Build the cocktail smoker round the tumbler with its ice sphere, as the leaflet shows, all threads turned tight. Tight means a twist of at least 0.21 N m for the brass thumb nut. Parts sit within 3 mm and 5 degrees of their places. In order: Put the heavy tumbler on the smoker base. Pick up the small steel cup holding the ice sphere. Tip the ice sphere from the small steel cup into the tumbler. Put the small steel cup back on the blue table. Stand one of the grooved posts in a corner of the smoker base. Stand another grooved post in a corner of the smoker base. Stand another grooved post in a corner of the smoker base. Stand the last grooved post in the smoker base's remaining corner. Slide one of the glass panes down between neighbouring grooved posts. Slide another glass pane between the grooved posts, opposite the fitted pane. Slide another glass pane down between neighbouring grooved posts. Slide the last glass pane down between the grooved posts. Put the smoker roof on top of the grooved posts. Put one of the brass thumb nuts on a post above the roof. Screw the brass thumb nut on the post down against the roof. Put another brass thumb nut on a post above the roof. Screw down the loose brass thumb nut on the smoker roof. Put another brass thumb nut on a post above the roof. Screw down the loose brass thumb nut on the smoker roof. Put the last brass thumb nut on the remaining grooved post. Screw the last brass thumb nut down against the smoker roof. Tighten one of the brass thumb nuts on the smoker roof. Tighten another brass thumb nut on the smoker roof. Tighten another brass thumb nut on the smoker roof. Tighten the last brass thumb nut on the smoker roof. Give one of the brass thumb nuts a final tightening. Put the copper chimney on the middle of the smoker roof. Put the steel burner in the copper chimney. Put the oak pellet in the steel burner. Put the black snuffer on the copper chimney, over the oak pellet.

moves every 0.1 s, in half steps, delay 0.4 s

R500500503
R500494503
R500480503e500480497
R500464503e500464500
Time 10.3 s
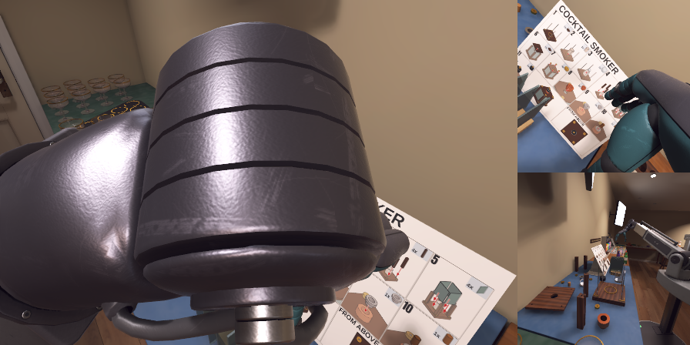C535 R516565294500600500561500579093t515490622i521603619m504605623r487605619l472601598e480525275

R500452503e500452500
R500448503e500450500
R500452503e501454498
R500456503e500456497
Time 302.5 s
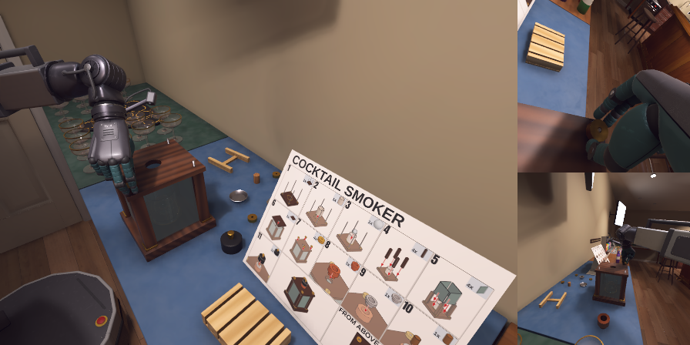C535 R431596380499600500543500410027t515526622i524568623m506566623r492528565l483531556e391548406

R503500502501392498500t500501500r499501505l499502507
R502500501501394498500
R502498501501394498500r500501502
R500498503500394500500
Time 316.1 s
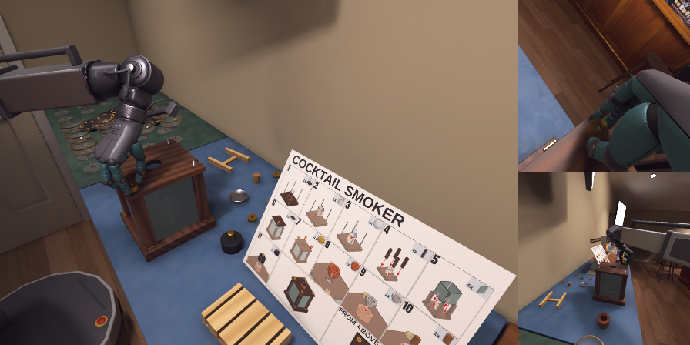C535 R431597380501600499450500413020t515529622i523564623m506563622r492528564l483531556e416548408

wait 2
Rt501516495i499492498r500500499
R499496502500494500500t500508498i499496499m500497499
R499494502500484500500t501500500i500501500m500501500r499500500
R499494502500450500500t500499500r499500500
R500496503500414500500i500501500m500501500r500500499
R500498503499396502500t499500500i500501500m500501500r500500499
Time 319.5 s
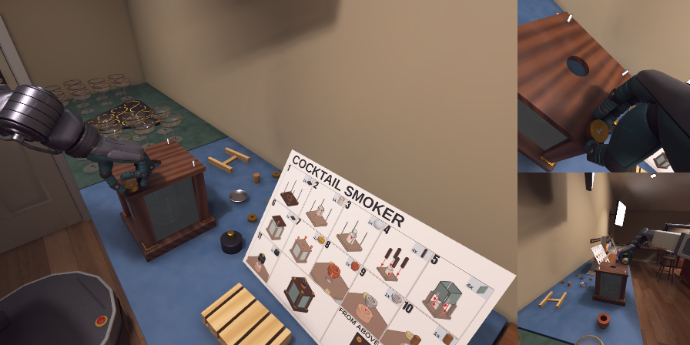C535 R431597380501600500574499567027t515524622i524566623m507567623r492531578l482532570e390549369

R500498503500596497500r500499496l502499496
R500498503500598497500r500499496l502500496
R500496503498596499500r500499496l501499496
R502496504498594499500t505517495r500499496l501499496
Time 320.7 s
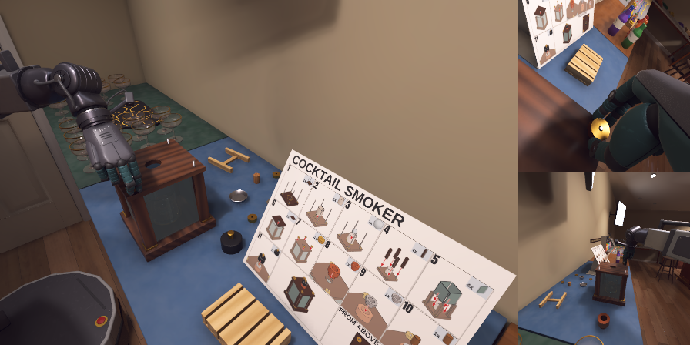C535 R431597380501600500550500413020t514529622i524564623m506564622r492528568l483530559e390549406

R500494503500554500500
R500494503500556500500
R500494503500556500500
R499494502502556501500t502515495r499501499
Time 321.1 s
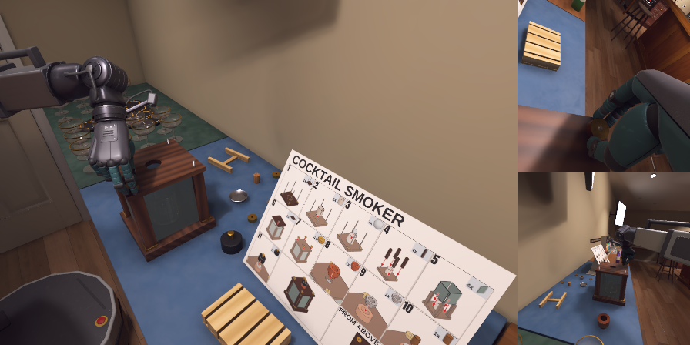C535 R431597380501600500509500400020t515529622i524565623m506564622r492528565l483531557e400549410

R499494502500552503500
R499494502499532502500
hold
R499494502500502500500
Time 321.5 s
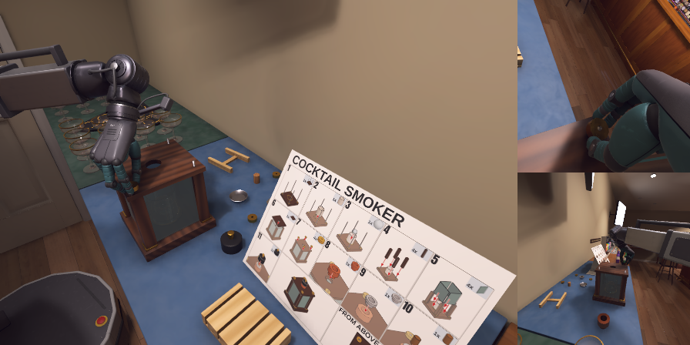C535 R431597380501600500468500405020t516529622i524565623m506564622r492528564l483531557e412548409

hold
R499498502
hold
hold
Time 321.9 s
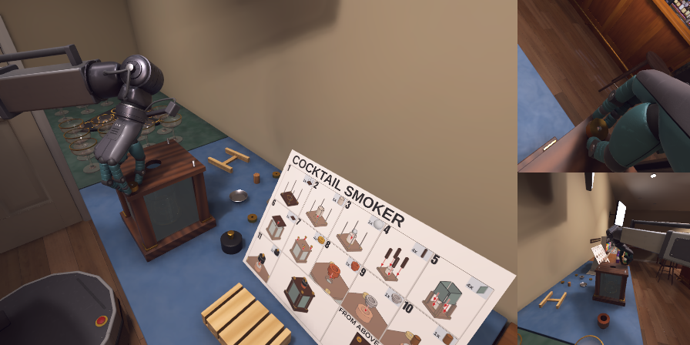C535 R431597380500600499450500413020t515529622i524565623m506564622r492528564l483531556e416548408

hold
R500498503
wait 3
R499498502t502515495m500495498r500501498
R499496502500494500500t501507498i499496499m500497499r500500499
R499494502500482500500t500500499i500501500m500501500r500500501
R500494503500448500500t500499500r500500501
R502496501500414500500i500501500m500501500
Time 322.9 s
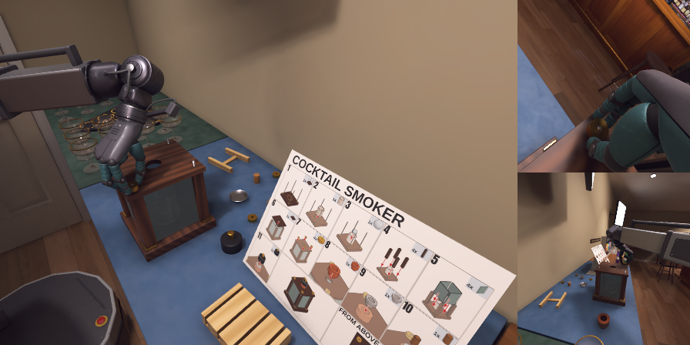C535 R431597380500600500450500413020t515529622i524564623m506564622r492528564l483531556e416548408

R500500503497396500500t499500500i500501500m500501500
R500502503497394500500t500499500i500502500m500502500
R502502504498392499500t500496500i500505500m500505500r500500502l500500502
R503500502500392500500t500495500i500505500m500506501r500501507l500500508
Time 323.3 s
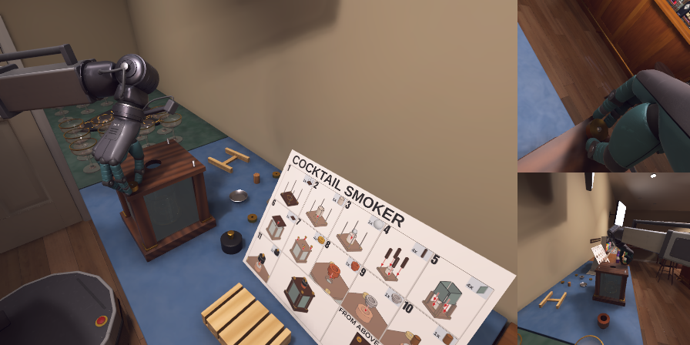C535 R431596380500600500476500403024t515527622i524566623m506565622r492528565l483531557e406548410

R502500504500394500500t500497500m500504501r500501506l500500506
R500502503500394497500l500500508
R500502503500392497500m500501500r499501503l499501505
R503500502501394498500r499501503
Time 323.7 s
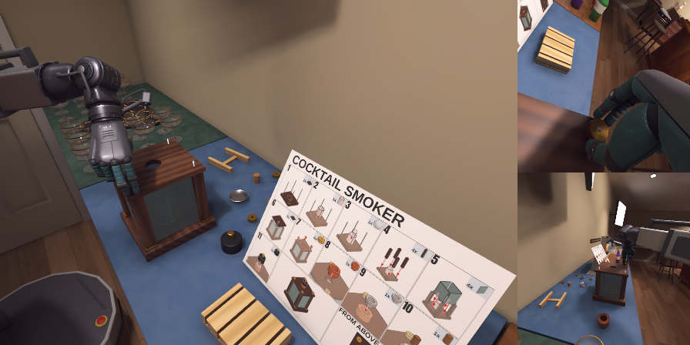C535 R431596380499600500552500414029t515525622i524569623m506568622r492529566l483531558e387549404

R503500502501394498500r500501503l500501504
R502500501501392498500r500501503
R502500501500392500500r500501503
R503500502500400500500l500501502
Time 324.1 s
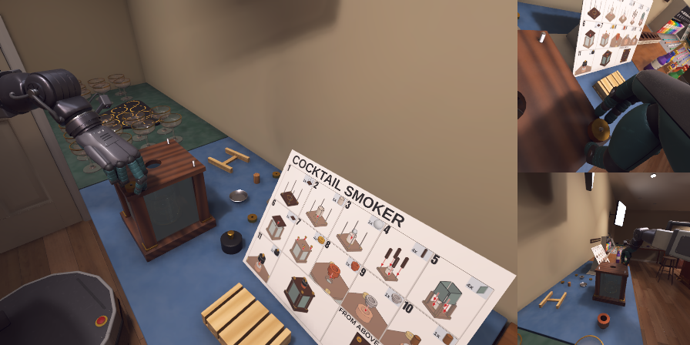C535 R431597380500600499597500476034t515522622i524572623m506572623r492530573l482531566e379549388

R502500504503436500500
Rl500500502
R500500503502496501500
hold
